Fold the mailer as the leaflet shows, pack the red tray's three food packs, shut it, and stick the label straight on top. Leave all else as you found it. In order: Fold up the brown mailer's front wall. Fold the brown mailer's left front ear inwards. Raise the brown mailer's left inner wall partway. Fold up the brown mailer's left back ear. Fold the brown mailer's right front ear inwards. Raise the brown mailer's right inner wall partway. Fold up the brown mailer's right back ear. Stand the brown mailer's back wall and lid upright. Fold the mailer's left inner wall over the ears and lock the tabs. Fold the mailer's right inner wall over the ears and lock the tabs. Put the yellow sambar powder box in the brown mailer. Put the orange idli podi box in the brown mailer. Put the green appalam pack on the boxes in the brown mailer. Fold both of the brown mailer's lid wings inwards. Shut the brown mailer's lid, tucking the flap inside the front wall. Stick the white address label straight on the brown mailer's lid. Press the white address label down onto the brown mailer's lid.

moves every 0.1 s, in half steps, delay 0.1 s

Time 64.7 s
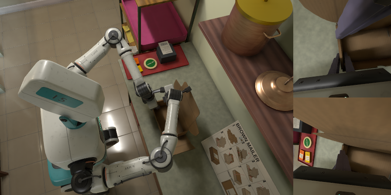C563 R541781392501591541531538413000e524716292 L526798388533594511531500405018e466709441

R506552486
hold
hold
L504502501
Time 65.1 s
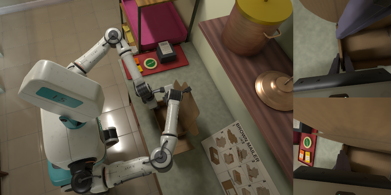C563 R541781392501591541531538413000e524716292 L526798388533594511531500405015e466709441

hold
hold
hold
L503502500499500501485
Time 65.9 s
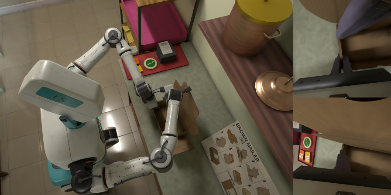C563 R541781392501591541531538413000e524717292 L526798388533594511531500405008e466709441

hold
R506552486 L503504500500502500510
R506554486 L503504500500502500507
hold
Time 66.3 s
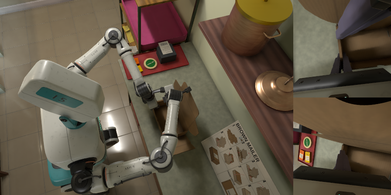C563 R541781392501591541531538413000e524717292 L526798388533594511531501405008e467709440

L504504501497500500500
hold
hold
hold
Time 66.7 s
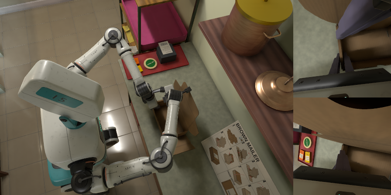C563 R541782392501591541531538413000e524717292 L526798388533594510530500405015e466709441

hold
hold
hold
hold
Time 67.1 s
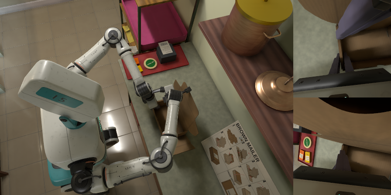C563 R541782392501591541531538413000e524717292 L526798388533594510530500405015e466709441

hold
hold
R504538493 L503504500500500500496
R503522497
R501498499
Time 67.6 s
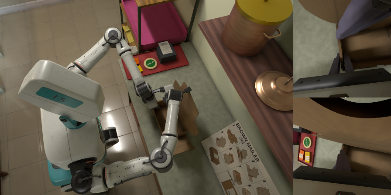C563 R541782392501592540531538413000e523717292 L526798388533594510530500405015e466709441

R501478496 L501500501
R500464477
R500466452499504499500
R505480439496524504500 L500502500
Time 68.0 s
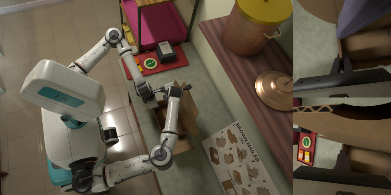C563 R541778390502593537531534411000e523713292 L527798388533594510530500405011e466709441

R508492436490548510500
R509500435486564514500
R509502435487570515540e494466480
R510504436487572515540
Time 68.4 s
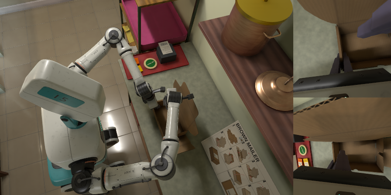C563 R543775377507595530501530405000e524708283 L526798389533594510530500405011e466709441

R510502436487574515540
R509504435486574517540
R509502435484572515532
R512502435484572515500
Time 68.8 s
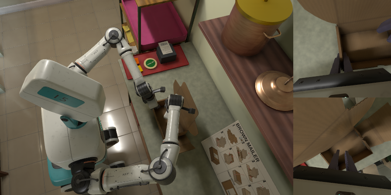C563 R545775363508598516447518417034e522702279 L527798389533594510530500405011e466709441

R510502436487572515500
R510506436489568514500
R512512438489558511500e499494482
R512526446493534507500
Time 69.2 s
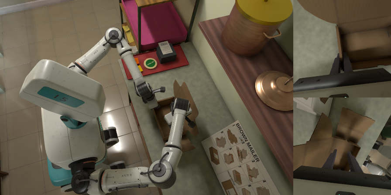C563 R547776349502600503411503455044e522701276 L526798388533594510530500405011e466709441

R509538458
R506542475
R501536493
R500524500
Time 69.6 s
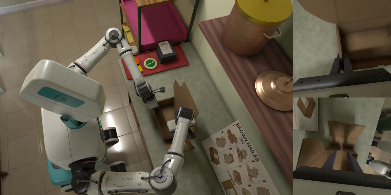C563 R549783340499600500405499469044e523702270 L527798388533594510530500405011e466709441

R500528500499500501483
R500530500
R499534499
R500532500
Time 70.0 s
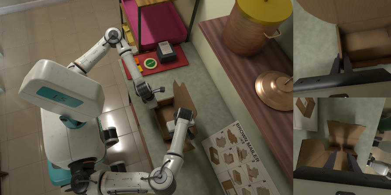C563 R549783340500600500405500469031e523703270 L527798389533594510530500405011e466709441

hold
R501530499
hold
hold
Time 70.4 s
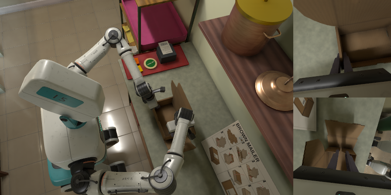C563 R549784340498600500405498469027e523703271 L526798388533594510530500405011e466709441

R503506500
R503486500
R504482501
hold
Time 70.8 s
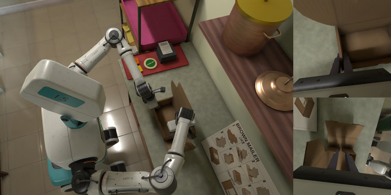C563 R549782340498600499405498469026e523703271 L526799389532594510530500405011e466709441

hold
hold
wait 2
R500498500
hold
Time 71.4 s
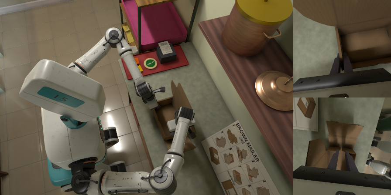C563 R549781340499600500405499469026e523702271 L526798389533594510530500405011e466709441

hold
hold
R499466487 L500500500500500500489
R500432475500496500500
